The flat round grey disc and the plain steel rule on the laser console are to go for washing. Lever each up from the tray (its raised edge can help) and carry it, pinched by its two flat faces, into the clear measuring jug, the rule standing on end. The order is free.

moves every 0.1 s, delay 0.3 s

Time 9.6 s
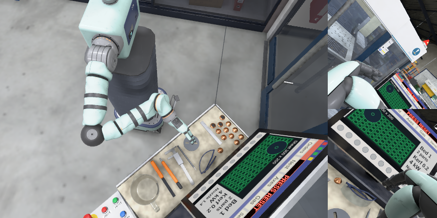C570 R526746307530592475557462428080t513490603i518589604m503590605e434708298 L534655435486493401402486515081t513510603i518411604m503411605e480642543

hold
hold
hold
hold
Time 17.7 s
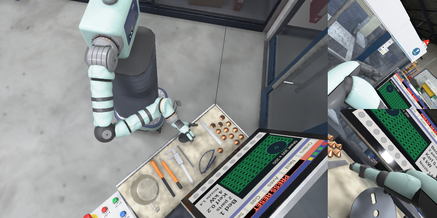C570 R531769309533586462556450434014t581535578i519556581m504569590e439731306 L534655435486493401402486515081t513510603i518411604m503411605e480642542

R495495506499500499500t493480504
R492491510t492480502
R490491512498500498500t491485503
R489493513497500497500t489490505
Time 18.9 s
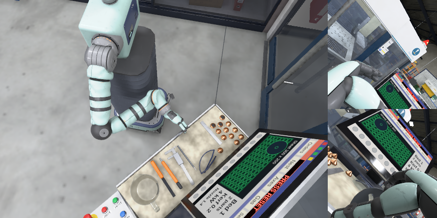C570 R523764318540578452551438440060t550488597i519556581m504566589e433736310 L534655436486492401402486515081t513510603i518411604m503411605e480642543

Rt485501502
Rt486501502
Rt497505502
Rt489515502
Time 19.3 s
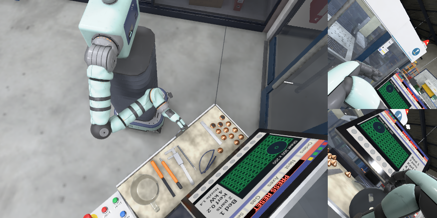C570 R522765320542576451549435442060t532488602i519556581m504566588e433737310 L534655436486492401402486515081t513510603i518411604m503411605e480642543

Rt490522503
Rt491530502
Rt498527499
Rt501522498
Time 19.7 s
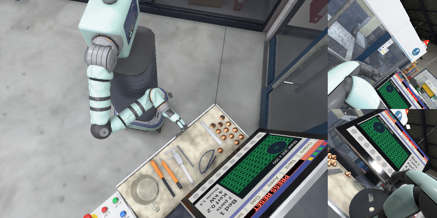C570 R522765320542576451549435442054t520494605i519556581m504566588e433737310 L534655436486492401402486515081t513510603i518411604m503411605e480642542

hold
hold
hold
hold
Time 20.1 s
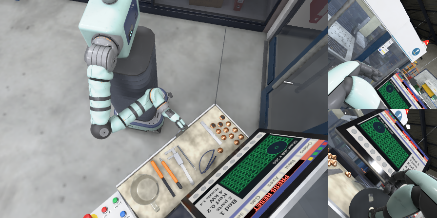C570 R522765320542576451549435442022t512526606i519556581m504566588e433737310 L534655436486492401402486515081t513510603i518411604m503411605e480642542

R500498499
R499496499500500500500
R498495499
R498494498501500501500
R500495497506500505500
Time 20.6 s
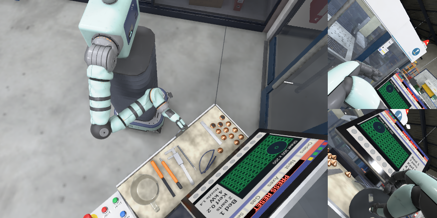C570 R522764320542576451549435442016t513532605i519556581m504565589e432737310 L534655436486492401402486515081t513510603i518411604m503411605e480642542

R503497496511500509500
R505498495514500511500
R505498495514500512500e508490493
R505498495514500512500e510489493
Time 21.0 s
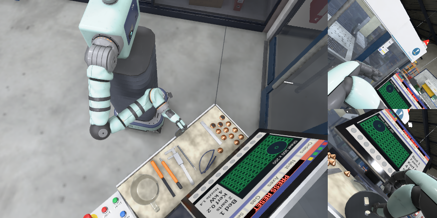C570 R522763319539579454551439439015t513532605i519556581m504564589e432736309 L534655435486492401402486515081t513510603i518411604m503411605e480642542

R505498495514500512500e510489493
R504498496514500512500
R502499498513500511500
R500499500508500507500
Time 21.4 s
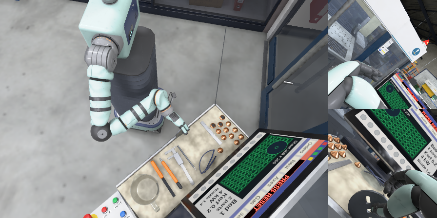C570 R523763317524593472560463429015t513532605i519555581m504564589e435732307 L534655435486492401402486515081t513510603i518411604m503411605e480642543

hold
hold
hold
Ri500496501m500497502
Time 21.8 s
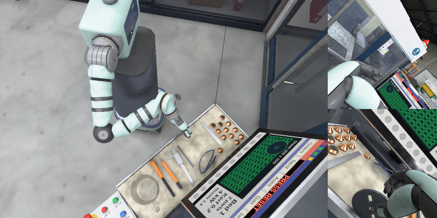C570 R524764316509599489564485425015t513532605i519555581m504564589e438728305 L534655435486492401402486515081t513510603i518411604m503411605e480642542

Ri499494502m500494503
Ri499494502m500494503
Ri499497503m500493503
Ri500504504m500493502
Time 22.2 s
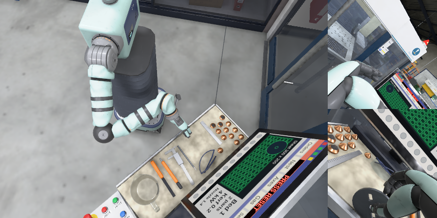C570 R524764316509599489564486425013t513532605i519553581m504562590e438728305 L534655435486492401402486515081t513510603i518411604m503411605e480642543

Ri500509505m500494502
Ri501509505m500498503
Ri501509505m500500503
Ri502510504m500499503
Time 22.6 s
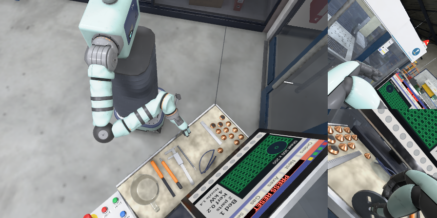C570 R524763317509599489564485425007t513532605i518550583m504553594e439728305 L534655436486492401402486515081t513510603i518411604m503411605e480642543

Ri501510504m500498503
Ri501511503m500500503
Ri499509503m500504504
Rm500505504
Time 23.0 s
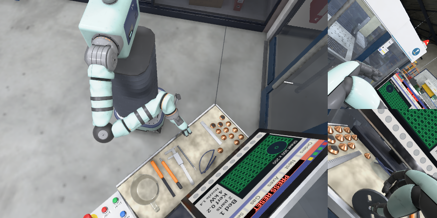C570 R524763317509599489564485425012t513532605i519561587m504553598e438728305 L534655436486492401402486515081t513510603i518411604m503411605e480642542

Ri499494503m500496502
Ri500494503m500496502
Ri500494503
Ri500494503
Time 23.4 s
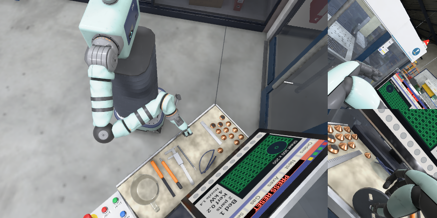C570 R524764316509599489564486425019t513532605i519571591m504556603e438728305 L534655435486492401402486515081t513510603i518411604m503411605e480642542

Ri500494503
Ri500494502
Ri499494502
Ri499494502
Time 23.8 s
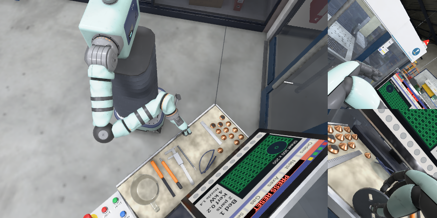C570 R524764316509599489564486425013t513532605i519562595m504552605e438728305 L534655435486492401402486515081t513510603i518411604m503411605e480642543

Ri499494502
Ri500493501
Ri500493501
Ri500493501
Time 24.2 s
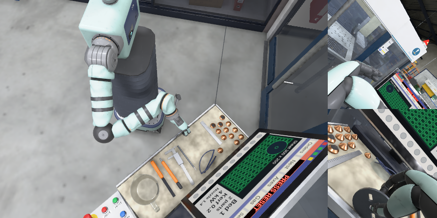C570 R524764316509599489564486425009t513532605i518555598m504552605e438728305 L534655435486492401402486515081t513510603i518411604m503411605e480642543

Ri499495501
Ri499497501
Ri499497500
Rt499501499
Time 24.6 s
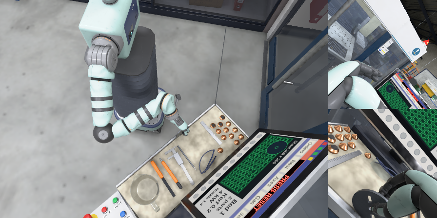C570 R524764316509599489564486425005t513532605i518547600m504552605e438728305 L534655435486492401402486515081t513510603i518411604m503411605e480642543

Ri500498500
Ri501498500
Rt500503499i501499501
Rt500505499i501501501
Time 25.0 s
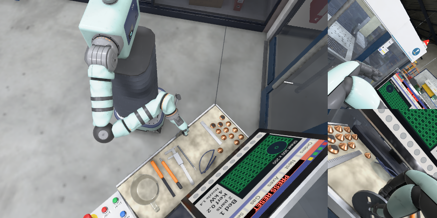C570 R524764317509599489564486425005t512531605i517545601m504552605e438728305 L534655435486492401402486515081t513510603i518411604m503411605e480642543

hold
Rt502506499i500497500m500497500
Rt502506499i499497500m500496499
Rt503507499m500496499
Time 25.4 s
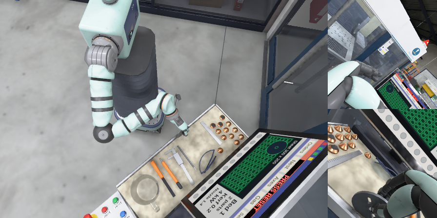C570 R524764316509599489564486424004t512532604i518546602m504552605e438728305 L534655435486492401402486515081t513510603i518411604m503411605e480642543

Rt503508498i499497500m500496499
Rt504509497m500496499
Rt503507497i500497500
hold
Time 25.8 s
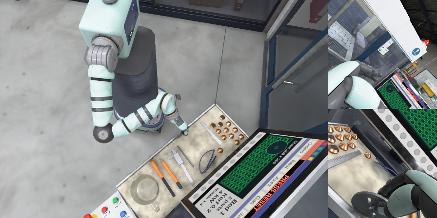C570 R524764316509599489564486425001t513534605i517547604m504549604e438728305 L534655435486492401402486515081t513510603i518411604m503411605e480642543

hold
hold
hold
R500497500
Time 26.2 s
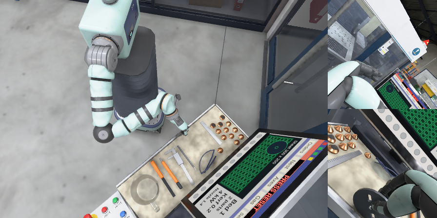C570 R524764316509599489564486425000t515535604i518548605m504547604e438728305 L534655435486492401402486515081t513510603i518411604m503411605e480642543

R501496499
R502494498
R502493498
R501494498
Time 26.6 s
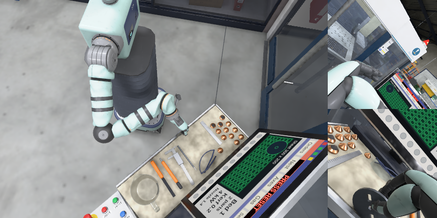C570 R524763316509599489564486425000t515535604i518548605m504547604e439728305 L534655435486492401402486515081t513510603i518411604m503411605e480642543

R500495499
hold
R499497500
hold
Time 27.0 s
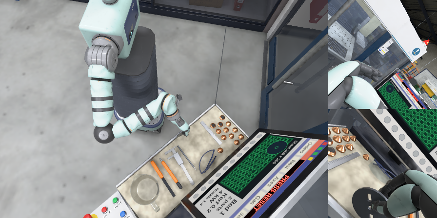C570 R525762315509599489564486424000t515535604i518548605m504547604e439727304 L534655435486492401402486515081t513510603i518411604m503411605e480642543

hold
R501494499
R503488496
R506479492
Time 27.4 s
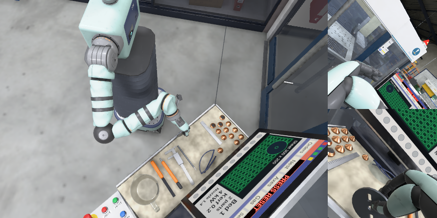C570 R525761315509599489564486424000t515535604i518548605m504547604e439727304 L534655435486492401402486515081t513510603i518411604m503411605e480642542

R508472488
R503468484499501499500
R495466480497503497500
R485465476495504496500
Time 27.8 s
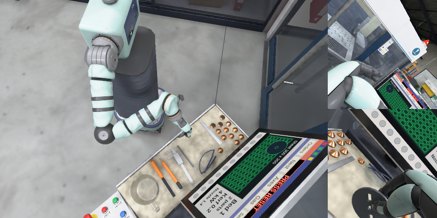C570 R527755312509599489564486424000t515535604i518548605m504547604e441725303 L534655435486492401402486515081t513510603i518411604m503411605e480642543

R478465472494505496500
R474465471493506496500
R473465471493506495500
R473466470493506495500
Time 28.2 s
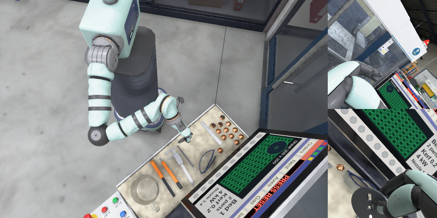C570 R524741302513598483560479423000t515535604i518548605m504547604e437716299 L535655435486492401402486515081t513510603i518411604m503411605e480642543

R473468470493506496500
R472474468494506497500
R471482465496507498500
R469490462497507499500
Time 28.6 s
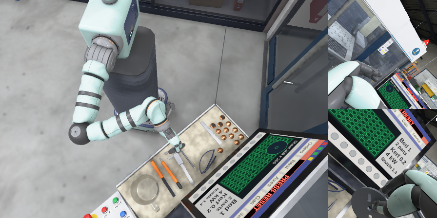C570 R513727288518595473551468420000t515535604i518548605m504547604e424705299 L534655435486492401402486515081t513510603i518411604m503411605e480642543

R468497461499507500500
R466501459499507500500
R466502460499507500500
R468502462499507500500
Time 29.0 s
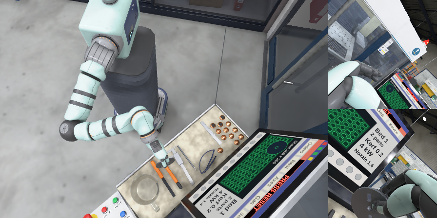C570 R500720272518593467543462418000t515535604i518548605m504547604e412710303 L534655435486492401402486515081t513510603i518411604m503411605e480642543

R472501466500506500500
R479501474500504501500
R487500484499503501500
R494499494499502500500 L501499502
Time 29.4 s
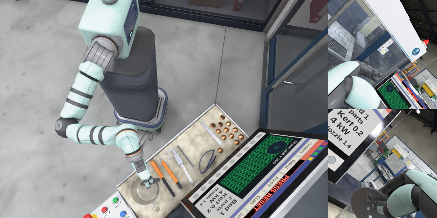C570 R486721255515593465535462414000t515535604i518548605m504547604e405716308 L534655435486493401402486515081t513510603i518411604m503411605e480642543

R498498500
hold
hold
hold
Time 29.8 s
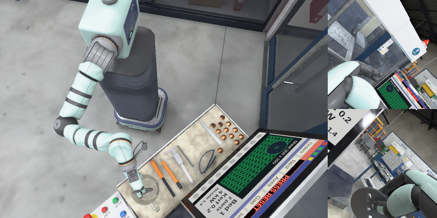C570 R481722248513593465532462413000t515535604i518548605m504547604e403717309 L534655435486493401402486515081t513510603i518411604m503411605e480642543

hold
R501498502
hold
hold
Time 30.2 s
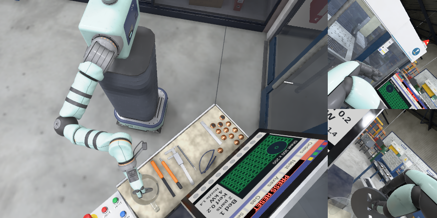C570 R481722248513593464532462413000t515535604i518548605m504547604e403717309 L534655435486493401402486515081t513510603i518411604m503411605e480642543

hold
R501503500502500501500
R502510498506500502500
R502520496510500504500
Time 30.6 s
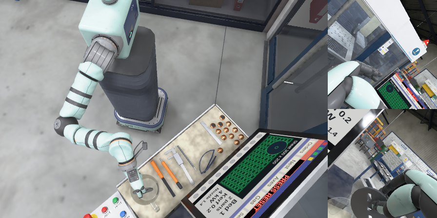C570 R481722248513593464532462413000t515535604i518548605m504547604e403717309 L534655435486493401402486515081t513510603i518411604m503411605e480642543

R503528494513500505500e507493494
R503533493515500505500
R503535493514500505500
R503536495510500504500
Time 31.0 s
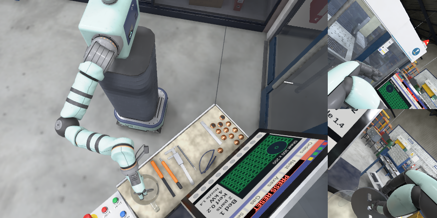C570 R482730247509596475533474409000t515535604i518548605m504547604e404716308 L534655435486493401402486515081t513510603i518411604m503411605e480642543

R501536498506500502500
R500534501
R500530502
R500523502500500500500
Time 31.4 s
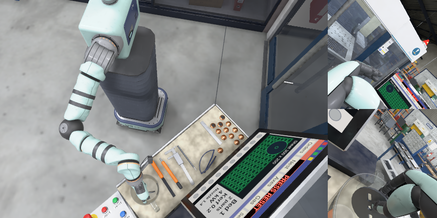C570 R483747244502600493534493406000t515535604i518548605m504547604e409715306 L534655435486493401402486515081t513510603i518411604m503411605e480642543

R500516501
R500509501
R500505501
hold
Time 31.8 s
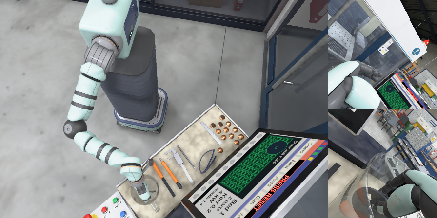C570 R483760245502600495534494406000t515535604i518548605m504547604e410722307 L534655435486493401402486515081t513510603i518411604m503411605e480642543

hold
hold
hold
hold
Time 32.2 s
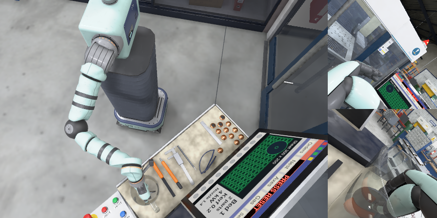C570 R483762244502600495534494406000t515535604i518548605m504547604e411723308 L534655435486493401402486515081t513510603i518411604m503411605e480642543

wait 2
R499497501t497497501i500503500m500503500
Rt495496501i499503500
R500497502t495495501i499503500m501503500
Rt498498500i500503500m501503500
R500499501t501501500m500503500
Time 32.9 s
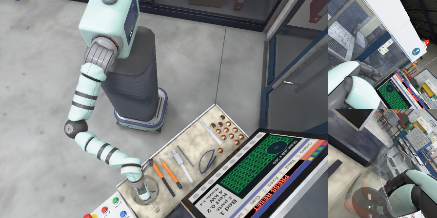C570 R482762244502600495534494406003t514534604i518550605m504548604e410723308 L534655435486493401402486515081t513510603i518411604m503411605e480642543

Ri501503500m499504500
Rt502502500m499504501
Ri500502500m499504501
Rm499505501
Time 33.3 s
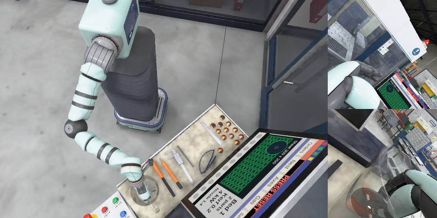C570 R482762245502600495534494406008t512531605i517553605m504552604e410723308 L534655435486492401402486515081t513510603i518411604m503411605e480642543

hold
Rm499503500
Rm500501500
Rm501499500
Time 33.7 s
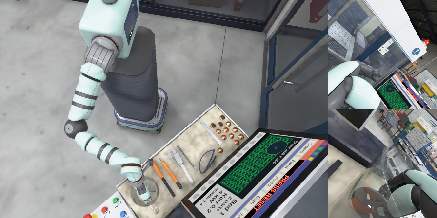C570 R482762245502600495534494406010t513533605i518555605m503557605e410723308 L534655435486493401402486515081t513510603i518411604m503411605e480642543

Rm502497500
Rm501498500
hold
hold
R501493501
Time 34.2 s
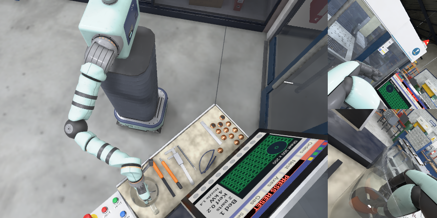C570 R482762244502600495534494406010t513533605i518555605m504556605e410723308 L534655435486493401402486515081t513510603i518411604m503411605e480642543

R501487500
R500477500
R500468500
R500463500
R501460500
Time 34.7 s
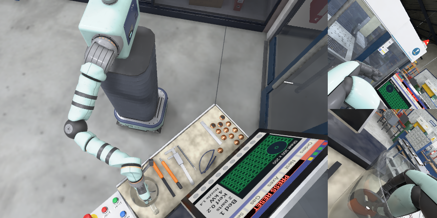C570 R483760244502600495534494406010t513533605i518555605m504556605e410722308 L534655435486493401402486515081t513510603i518411604m503411605e480642543

R501461500
R500465500
R500474500
R501483501
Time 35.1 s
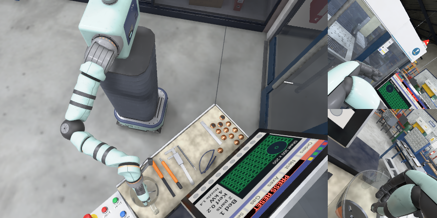C570 R483745244502600495534494406010t513533605i518555605m504556605e410715305 L534655435486493401402486515081t513510603i518411604m503411605e480642543

R500491501
hold
hold
hold
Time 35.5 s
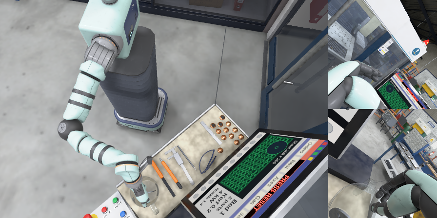C570 R483734244502600495534494406010t513533605i518555605m504556605e411710303 L534655435486492401402486515081t513510603i518411604m503411605e480642543

R507498504499499500500t522510496i501502490m500505486
R516498509498498499500t538522486i501499478m500500483
R528497515497497498500t538534473i500485475m500491484
R538497520497497498500t519540465i500492486m500495493
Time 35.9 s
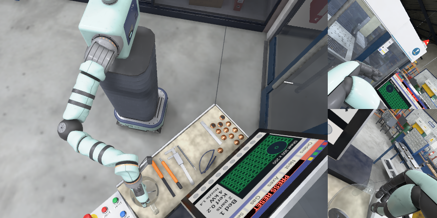C570 R483733244502600495534494406010t514533605i518555605m504556604e411709303 L534655435486493401402486515081t513510603i518411604m503411605e480642543

R544496523496496498500t506528474i500507498m500507500
R547496525496495497500t501512487m500509502
R548498526496495497500t497505496m500507501
R546500526495495497500t497502500i500506501
